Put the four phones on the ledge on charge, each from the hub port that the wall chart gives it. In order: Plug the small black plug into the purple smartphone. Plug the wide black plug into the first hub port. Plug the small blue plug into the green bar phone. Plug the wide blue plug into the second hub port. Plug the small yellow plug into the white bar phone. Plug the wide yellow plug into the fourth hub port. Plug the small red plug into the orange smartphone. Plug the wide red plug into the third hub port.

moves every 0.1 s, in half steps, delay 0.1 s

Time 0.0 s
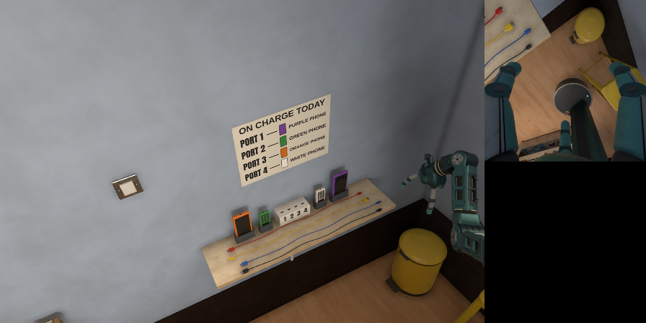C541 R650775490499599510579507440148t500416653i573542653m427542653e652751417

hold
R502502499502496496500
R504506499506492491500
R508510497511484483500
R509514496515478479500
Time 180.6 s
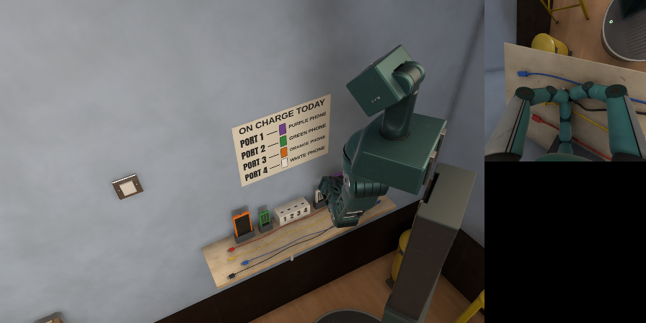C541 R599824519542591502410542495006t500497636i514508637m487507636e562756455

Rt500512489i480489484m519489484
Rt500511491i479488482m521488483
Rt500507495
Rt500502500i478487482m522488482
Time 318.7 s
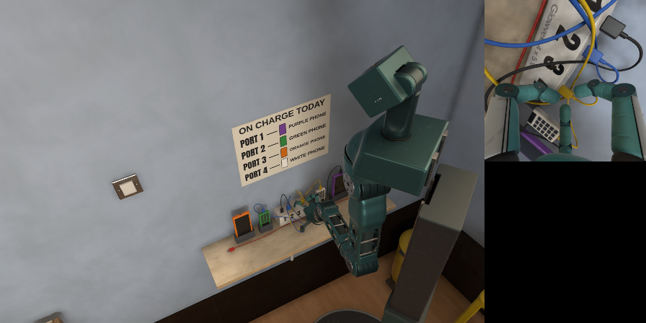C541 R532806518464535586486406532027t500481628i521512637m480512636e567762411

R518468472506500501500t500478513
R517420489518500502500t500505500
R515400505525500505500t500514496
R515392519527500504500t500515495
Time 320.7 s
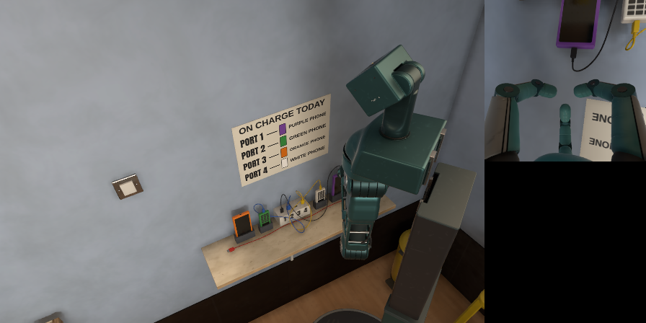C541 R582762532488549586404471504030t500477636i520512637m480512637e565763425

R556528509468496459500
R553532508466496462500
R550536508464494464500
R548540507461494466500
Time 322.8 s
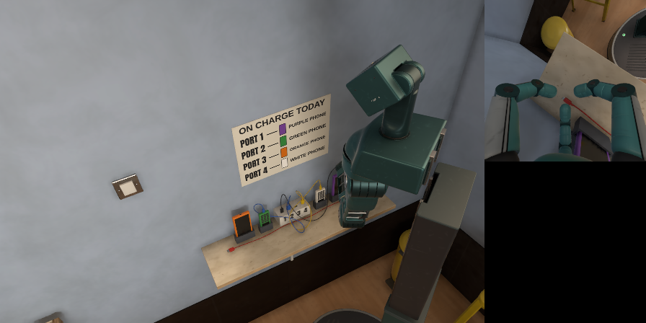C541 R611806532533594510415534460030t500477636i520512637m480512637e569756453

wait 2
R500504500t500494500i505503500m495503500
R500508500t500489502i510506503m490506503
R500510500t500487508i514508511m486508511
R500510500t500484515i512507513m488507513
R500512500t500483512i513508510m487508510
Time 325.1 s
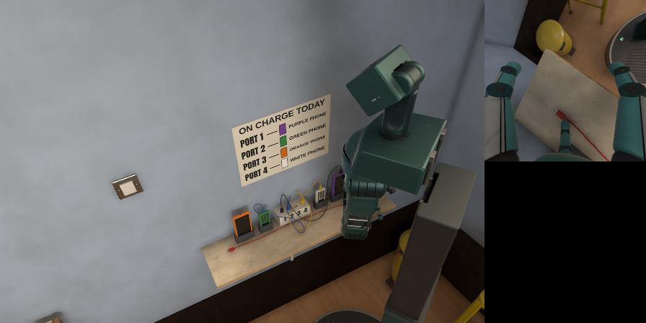C541 R617817520533594510415534460148t500415653i573542653m427542653e569760443

R509480477
R502472492
R500470500
R499480506
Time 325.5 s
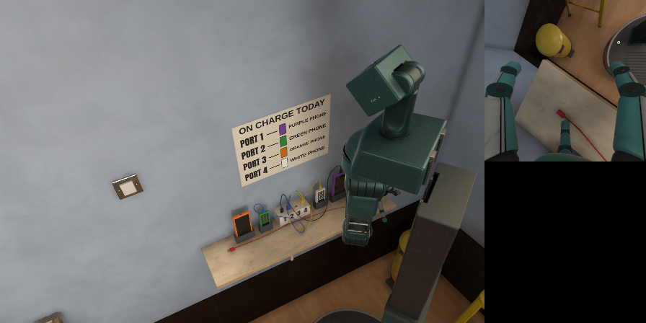C541 R619814515533594510415534460148t500415653i573542653m427542653e569761438

R499492503
hold
hold
R493502507t500506500i495497500m505497500
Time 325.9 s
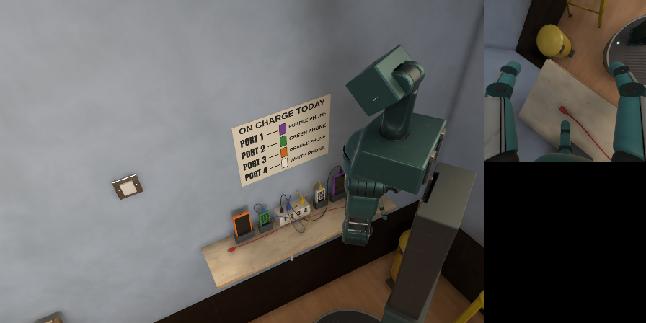C541 R619811515533594510415534460148t500415653i573542653m427542653e569761438

R485506514502498499500t500512500i490494500m510494500
R480508518503496498500t500511499i491495499m509495499
R482508516503496498500t500508499i491495499m508495499
R482506516503496498500t500506499i491495499m509495499
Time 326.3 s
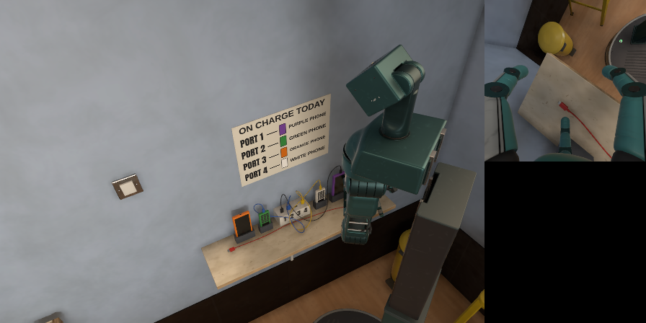C541 R616812518534593512416536459128t500427653i563536653m437536653e568761439

R482506516503496498500t500505500i490494500m510494500
R482506516503496498500t500506500i489494500m511494500
R483506518503496498500t500507500i489494500m511494500
R483506518503496498500t500508500i489494500m510494500
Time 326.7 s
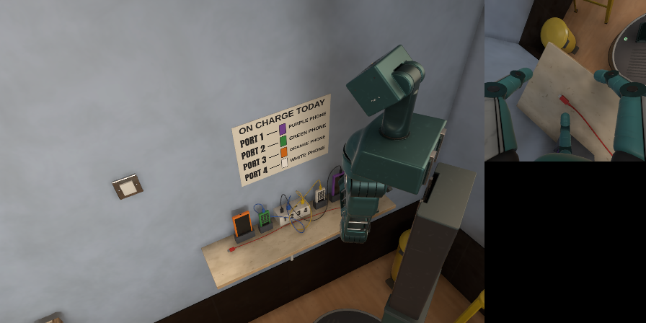C541 R612813522535592515418538458104t500435652i550529652m450529652e568761440

R482506516503494498500t500508500i489494499m511494500
R482506516t500509500i490494495m510494495
R484508515502496499500t500509500i490494490m510494491
R482508516503496498500t500509500i489494486m511494486
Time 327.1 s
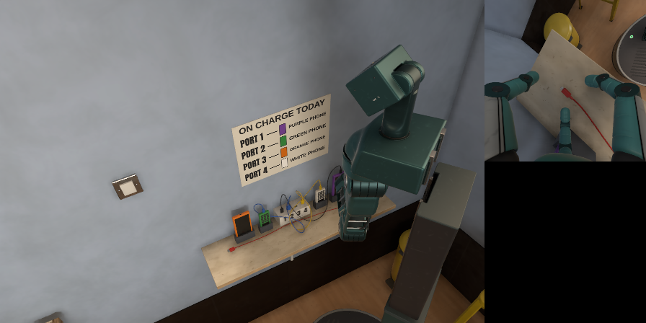C541 R609814526536592518420540456076t500446652i536521649m463521650e567760442

R482508516503496498500t500511497i490494490m510494489
R485506517504496499500t500512491i490494494m509495493
R485504514t500511488i491495498m509495497
R491502508502498499500t500512488i495497499m505497499
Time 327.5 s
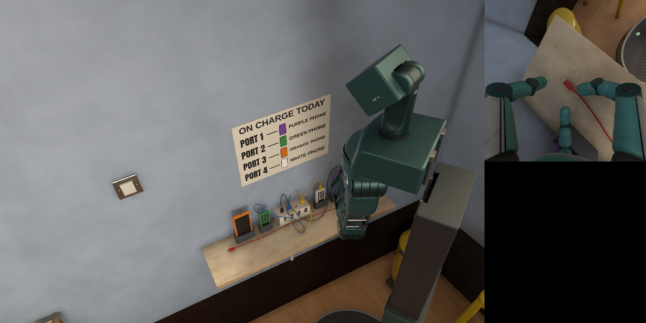C541 R605816529536591521421542455046t500461646i524514637m476514637e566760444

Rt500511493i496498500m504497500
Rt500508496
Rt500506499m502499500
Rt500505500
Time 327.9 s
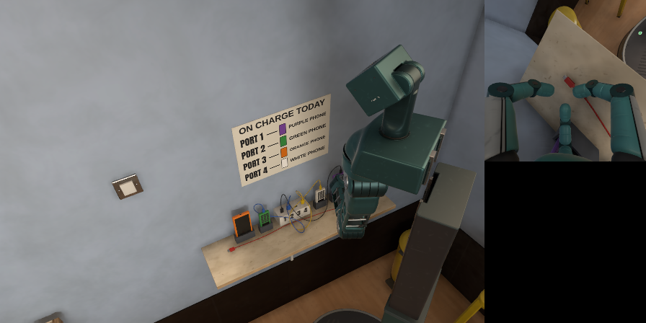C541 R604816530537590522422543454031t500473637i519511637m480511636e566760444

Rt500505500
Rt500503499i497498499m502499499
Rt500501500i500500499m501500500
Ri501500500
hold
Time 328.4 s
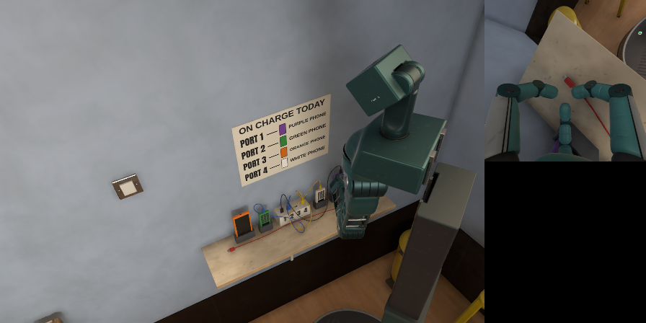C541 R604816530537590522422543454025t500478636i518510636m482510636e566760444

R500502500
R503506501500506500500
R507512500500514500500
R509516499500518500500
R510518501500518500500
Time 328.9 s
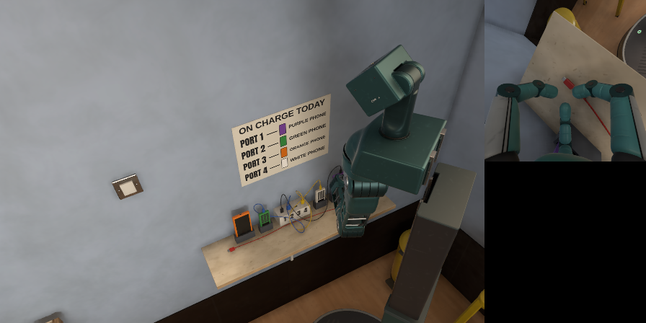C541 R605817530537590520421543457026t500478637i518511636m482510636e566759446

R510520501500516500500
R512520500500514500500
R510520501
R508516502
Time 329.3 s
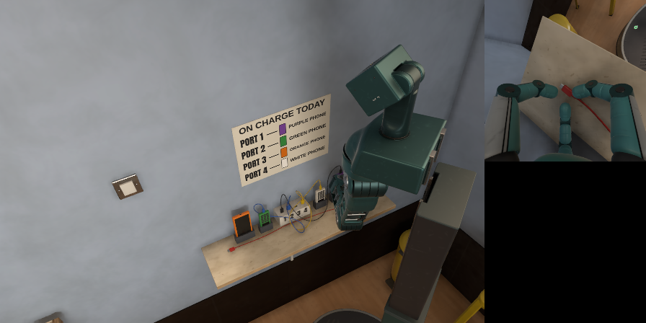C541 R607822530540590515415543468026t500478637i518511636m482510636e566757452

hold
R501502502
hold
R500500500
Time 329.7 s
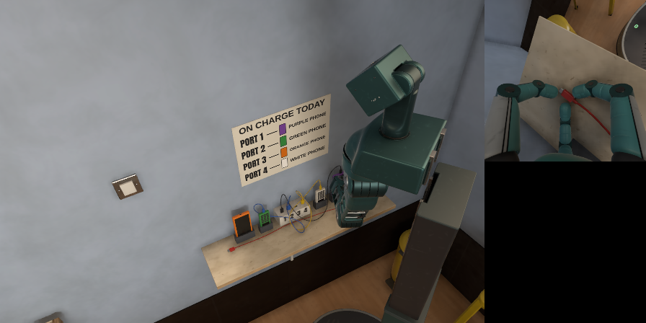C541 R609824530540590515415543469026t500478637i518511636m482510636e567756454

Rt500503500i498499500m502499500
R500502500t500505500i496498500m504498500
R500502500t500505500i496498500m504498500
Rt500504500i496498500m504498500
Rt500504500i496498500m504498500
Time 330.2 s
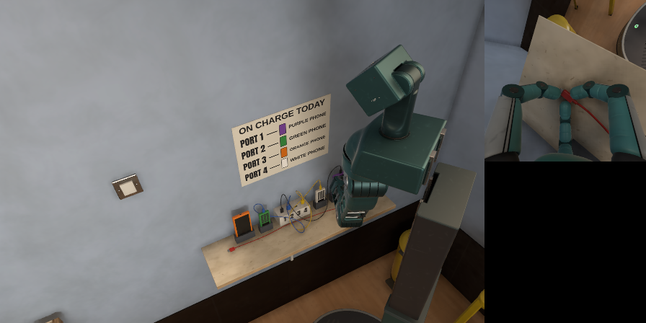C541 R609824530540590515415543469018t500483637i515509636m485509636e567756454

Rt500504500i496498500m504498500
Rt500504500i499500500m501500500
Rt500505500i500500499m500500499
Rt500505500i500500499m500500499
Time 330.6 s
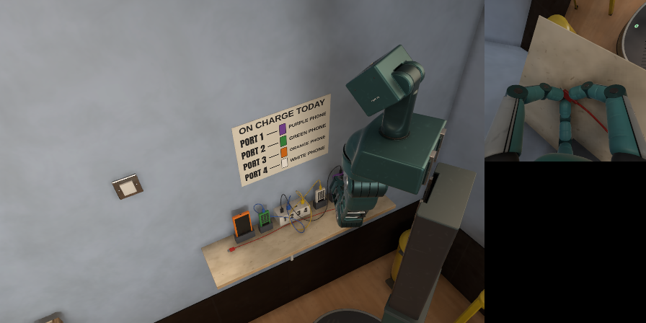C541 R608824530540590515415543469011t500488637i513508637m487508637e567756454

Rt500505500
Rt500503500
Rt500503497i494496496m506496496
Rt500508492i486492489m514492489
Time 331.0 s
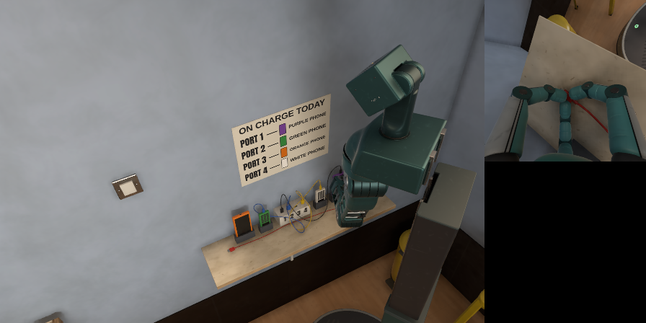C541 R609824530540590515415543469008t500494636i514508637m487508637e567756454

Rt500512488i480488482m520488482
Rt500509492
Rt500504498
Rt500500502
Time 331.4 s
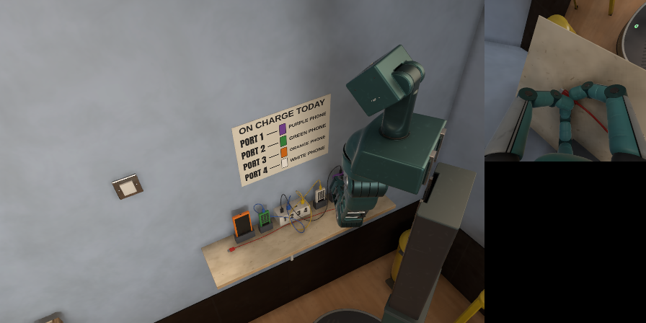C541 R609824530540590515415543469007t500505625i514508636m487508636e567756454

Rt500499502
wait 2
Rt500514491i487492490m513492490
hold
Rt500513490
Rt500512488
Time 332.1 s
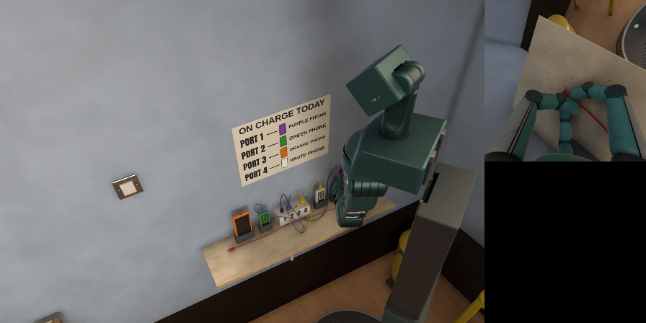C541 R609824530540590515415543469012t500512623i514508636m487508636e567756454

Rt500511488
Ri489494492m511494492
hold
hold
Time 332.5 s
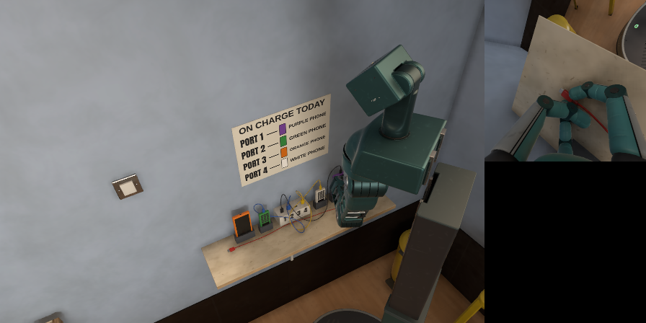C541 R609824530540590515415543469023t500528607i514508636m487508636e567756454

hold
R499486498500502500500
R497468495
R493444493
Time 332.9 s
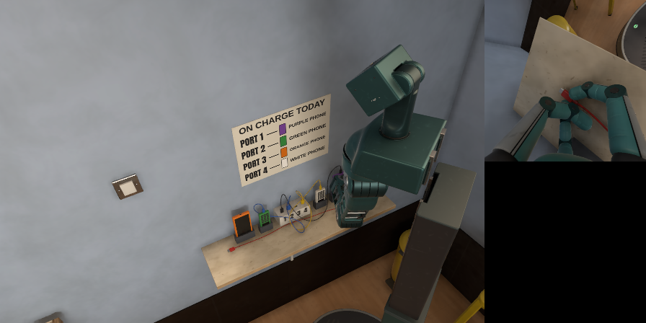C541 R608822530540590515415543469023t500529606i514508636m487508636e566756454

R491428489502500499500
R481412481511506502500
R467406471522514505500
R450410468533520507500
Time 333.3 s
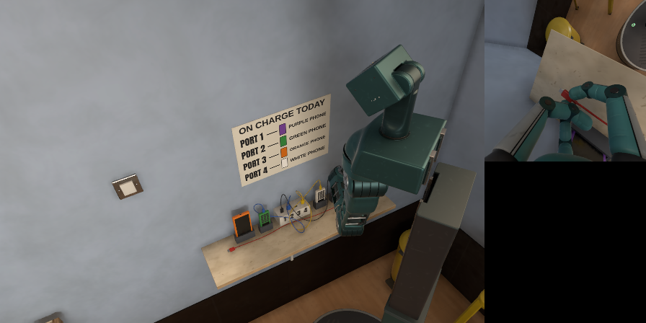C541 R605806527539590519414543474023t500529606i514508636m487508636e565759447

R440418467538522511500
R431428471541522516500
R427436476544518519500
R425444480543514522500
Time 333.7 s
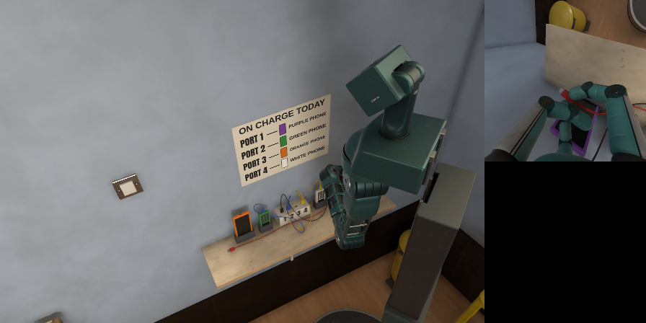C541 R592789521535585538408539499023t500529606i514508636m487508636e563762436

R420448480544512527500
R414454482541510530500
R410458482538506533500
R405464483536502536500
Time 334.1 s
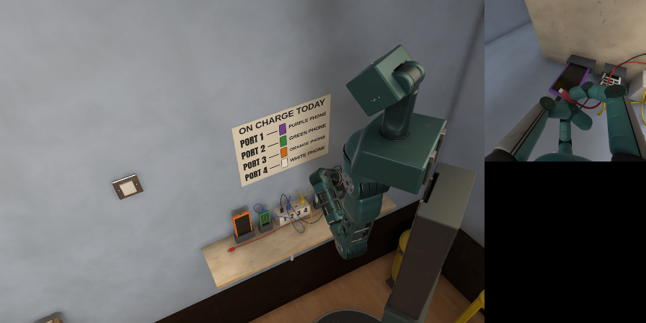C541 R574778517524576561403518516023t500529606i513508636m487508636e562763427

R403468482535500539500
R398474483530498542500
R396480479526496543500
R393484479522494545500
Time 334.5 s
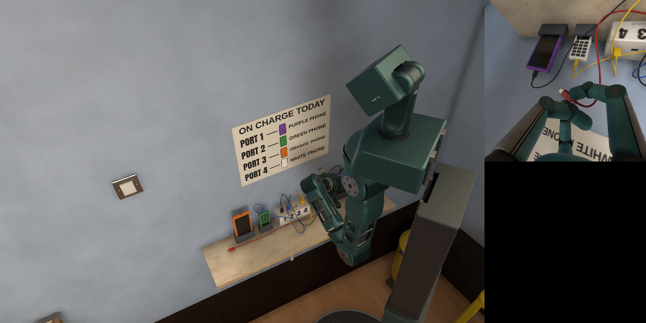C541 R553771513504563577402486516023t500529606i513508636m487508636e564763422

R392486477518494546500
R391488475515494545500
R392490473511494546500
R392492470507494548500
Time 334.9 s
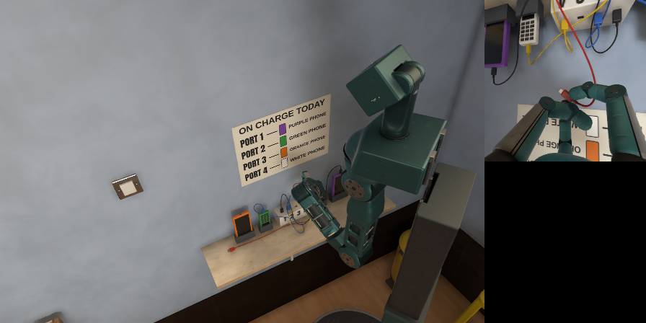C541 R530768508483551584411455509023t500529606i513508636m487508636e565763420

R393492467504496547500
R393494464502498547500
R393494464497498547500
R392494463493502545500
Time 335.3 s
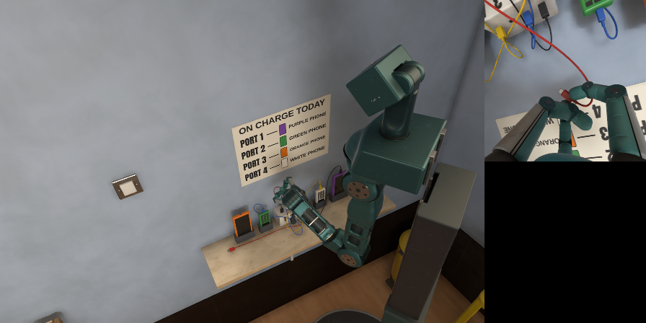C541 R508766501466540585431428506023t500529606i513508636m487508636e563763421

R393494460489504545500
R393498457485508543500
R395500459481510541500
R397506462478514536500
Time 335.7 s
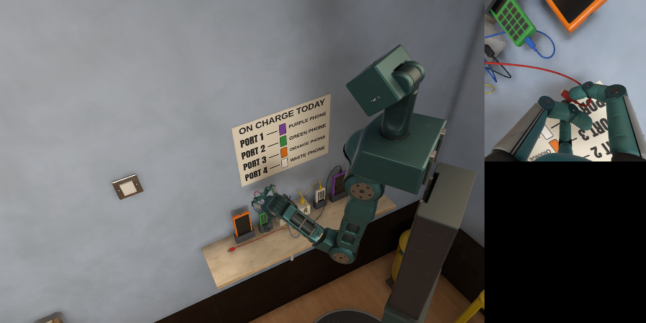C541 R485765492459534584457411516023t500529606i513508636m487508636e556763424

R403514465476518530500
R420530476478518521500
R439544490483514514500
R463550502488508508500
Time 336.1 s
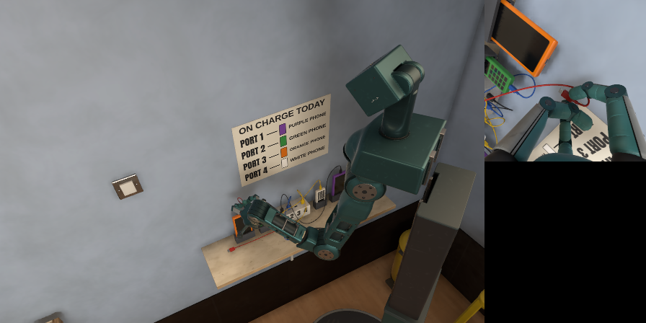C541 R467769486463540584478408533023t500529606i513508636m487508636e542760427

R482546509
R495536510498500501500
R500526507
R501514504
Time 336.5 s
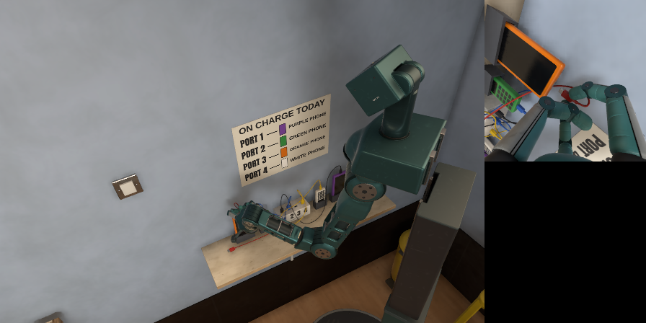C541 R463777487464542584481409537023t500529606i513508636m487508636e540759428

hold
hold
hold
hold
hold
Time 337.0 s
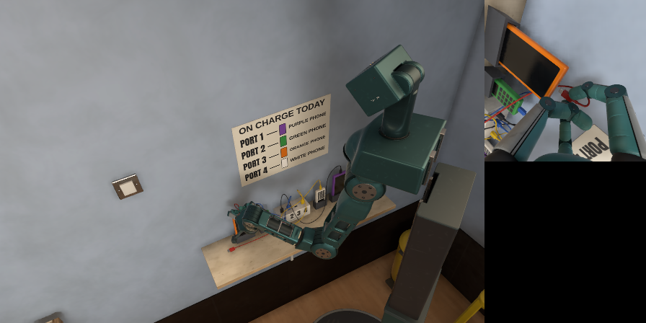C541 R463779488464542583481409537023t500529606i513508636m487508636e541759428

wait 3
R500502500503500501500
R499504498504500502500
R499506498
R500504500
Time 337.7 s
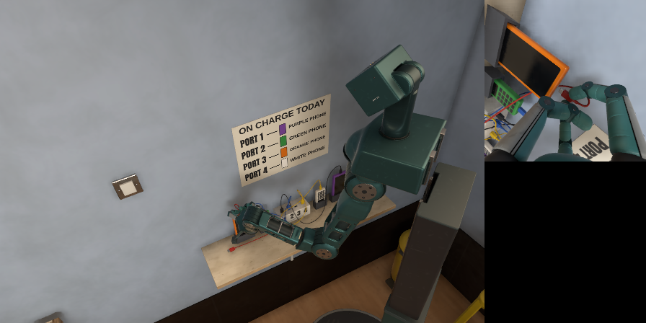C541 R463780488464540584482409536023t500529606i513508636m487508636e541760427

hold
R500502500
R500502500
R500502500
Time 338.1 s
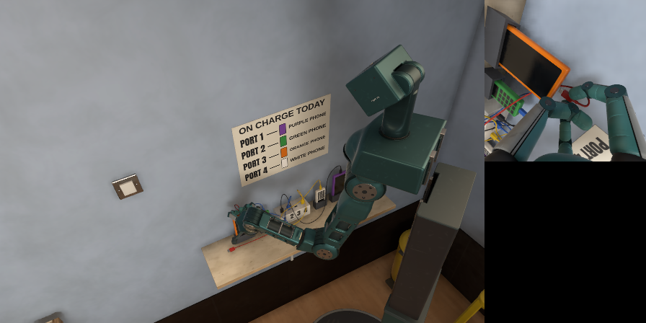C541 R463780488463540584482408536023t500529606i513508636m487508636e541760427

hold
hold
hold
hold
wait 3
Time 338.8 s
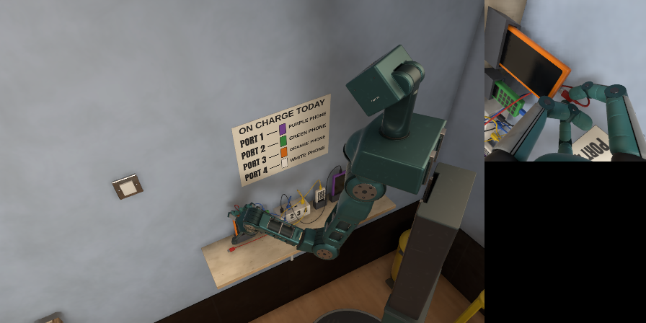C541 R463781488463540584482408536023t500529606i513508636m487508636e541760427

hold
R501502502
hold
R500502500
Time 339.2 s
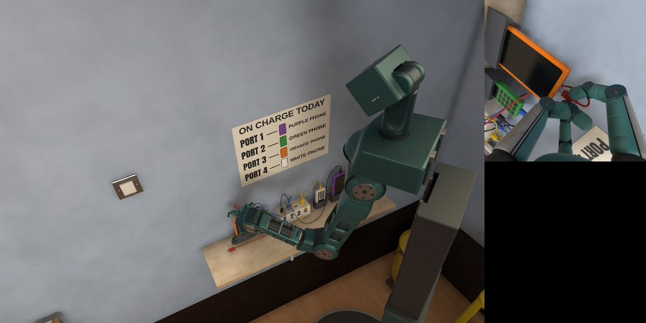C541 R463781488463540584482408536023t500529606i514508636m487507636e542760427

hold
R500502500
hold
R500504500
hold
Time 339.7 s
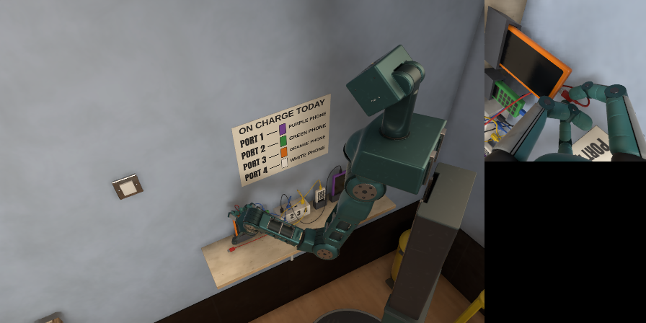C541 R463781488463540584482408536023t500529606i514508636m487508636e542760427

hold
hold
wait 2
Rt500476527i495497497m505497497
Rt500475528i488493491m512493491
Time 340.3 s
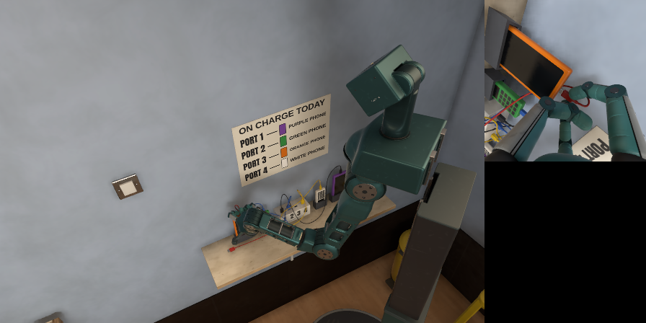C541 R463781488463540584482408536023t500529608i514508636m487508636e542760427

R500504500t500484517i481489484m518489484
Rt500501498i479488482m520488482
Rt500504495
R500502500
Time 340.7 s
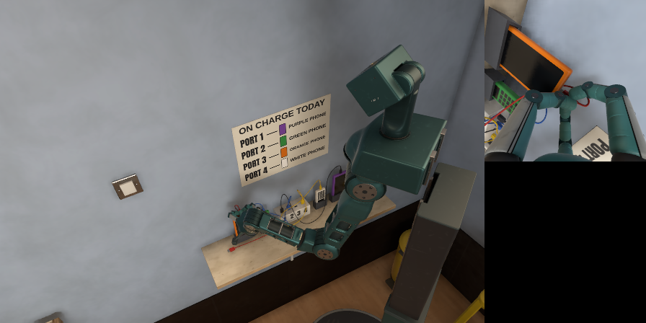C541 R463781488463540584482408536011t500511628i513508636m487508636e542760427

Rt500502498i478487480m522487480
Ri477487479m523487479
R500504500
R500506500i477487478
R500508500
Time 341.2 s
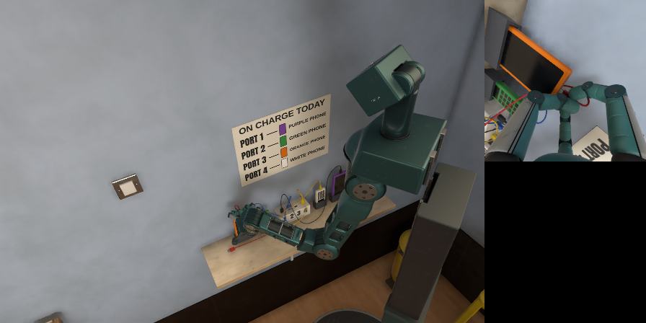C541 R463781488463540584482408536013t500514625i513508637m487508636e542760427

R500510500
R499510503
R501512502
R500514500
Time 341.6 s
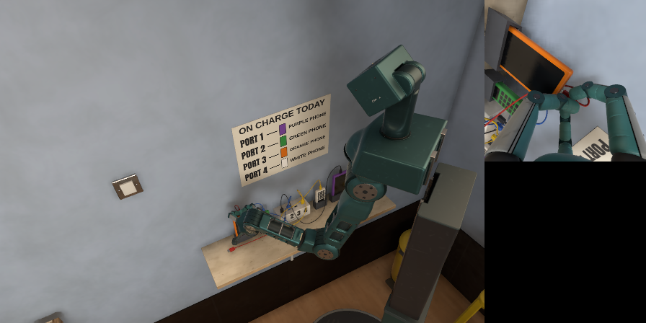C541 R463782488463539584483408535013t500514625i514508636m487508636e542760427

R500516500
R500516500
hold
hold
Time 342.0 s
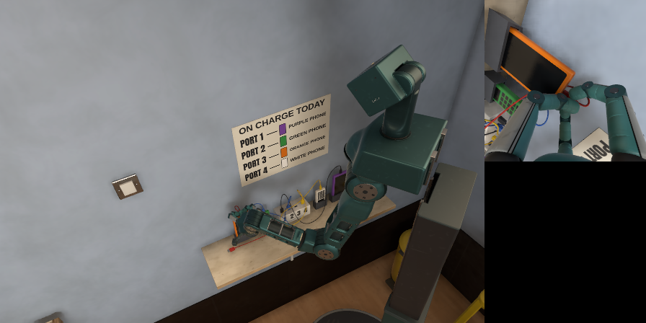C541 R463783488463539584483408535013t500514625i513508636m487508636e542760427

R500514500
hold
hold
R502508499i477487479
R502504496t500492504i483490485m517490485
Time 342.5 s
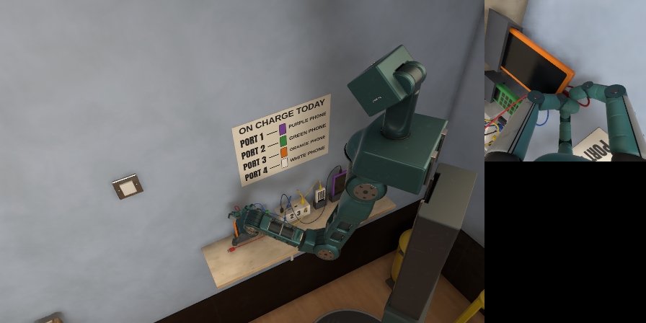C541 R463783488463539584483408535013t500514625i513508636m487508636e542760427

R501502494t500478510i495497495m505497495
R503500493t500469511i504502499m496502499
Rt500478507i505503500m494503500
Rt500485502i506504501m493504501
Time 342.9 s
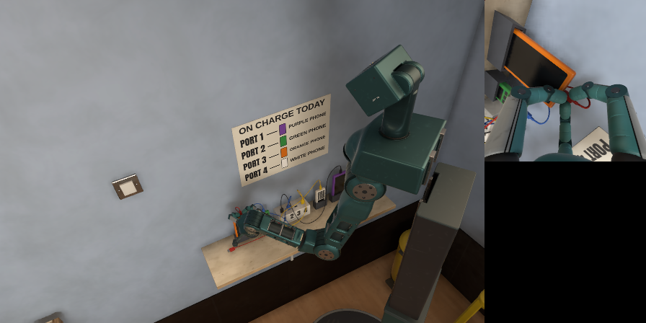C541 R463783487463540584482408536013t500488635i514508635m486508635e543760427

Ri503502501m496502501
Rm499500500
hold
hold
